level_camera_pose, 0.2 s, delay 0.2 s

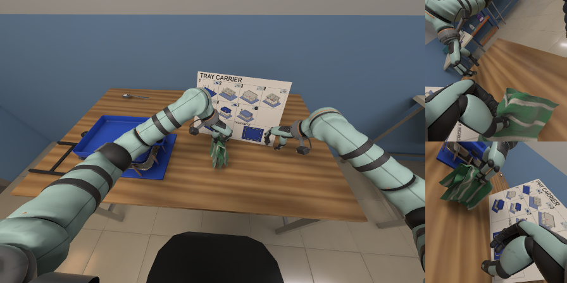R 232 451 340, 0 100 0, -66 0 75, 25, tips 13 21 104, 18 58 105, 3 58 106. L 29 443 344, -9 100 0, -99 -9 7, 0, tips 13 -23 104, 17 -35 103, 5 -35 104. Base. Head 4 44. Camera 581, -1 78 62, 100 1 0
R558613335500600500434500575025t500500500i500500500m500500500 L507611336491600500401491507000t500500500i500500500m500500500 B500500500 E500500

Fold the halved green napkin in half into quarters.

R558613335500600500434500575024i500501500 L506608336483598501402483507000t502478492i498512493m499505497 E499500
